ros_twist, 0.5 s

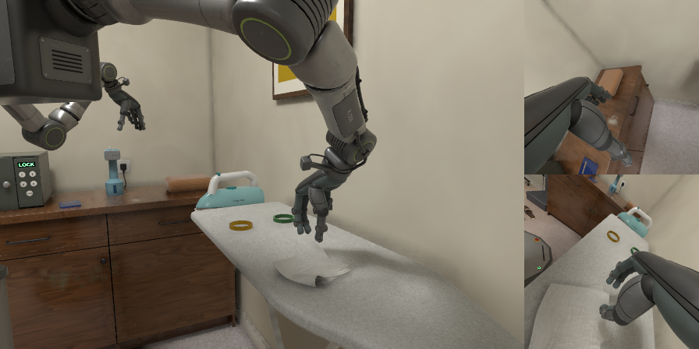R 291 -620 954, 0 0 -100, 71 70 0, 46, tips 18 24 148, 28 88 149, 8 87 149, -12 48 78, -26 46 71. L 729 265 1195, 0 0 -100, -100 0 0, 114, tips 18 13 147, 25 -124 148, 5 -124 149, -15 -125 145, -33 -123 122. Camera -483 -795 1205, 92 35 -15, 35 -93 -1

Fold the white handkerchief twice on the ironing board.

right_twist: {linear: {x: -0.005, y: 0.005, z: -0.078}, angular: {x: 0.00, y: 0.00, z: 0.02}}
right_gripper: {position: 0.045}
right_thumb: {thumb_x: 0.000, thumb_y: 0.000, thumb_z: 0.000}
right_index: {index_x: 0.000, index_y: 0.000, index_z: 0.000}
right_middle: {middle_x: 0.000, middle_y: 0.000, middle_z: 0.000}
right_ring: {ring_x: 0.000, ring_y: 0.000, ring_z: 0.000}
right_little: {little_x: 0.000, little_y: 0.000, little_z: 0.000}
left_twist: {linear: {x: 0.000, y: 0.000, z: 0.000}, angular: {x: 0.00, y: 0.00, z: 0.00}}
left_gripper: {position: 0.114}
left_thumb: {thumb_x: 0.000, thumb_y: 0.000, thumb_z: 0.000}
left_index: {index_x: 0.000, index_y: 0.000, index_z: 0.000}
left_middle: {middle_x: 0.000, middle_y: 0.000, middle_z: 0.000}
left_ring: {ring_x: 0.000, ring_y: 0.000, ring_z: 0.000}
left_little: {little_x: 0.000, little_y: 0.000, little_z: 0.000}
